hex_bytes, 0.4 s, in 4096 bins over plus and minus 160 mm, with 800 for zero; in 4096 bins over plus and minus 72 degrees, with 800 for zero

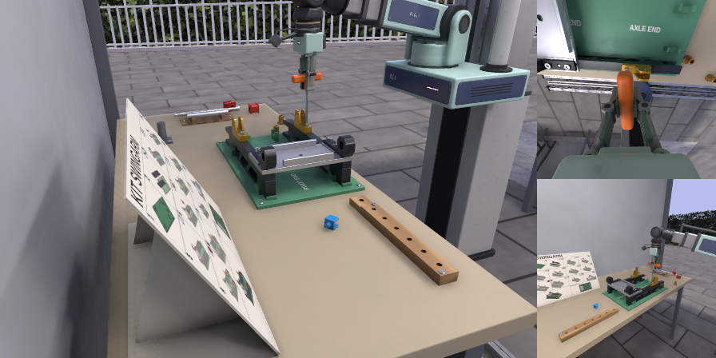R 100 231 1093, 1 100 0, -42 0 91, 16. Base. Camera 1237, -1 43 91, 100 3 0

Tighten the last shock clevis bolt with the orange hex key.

7FD7EA803804805D2EFF4800800800
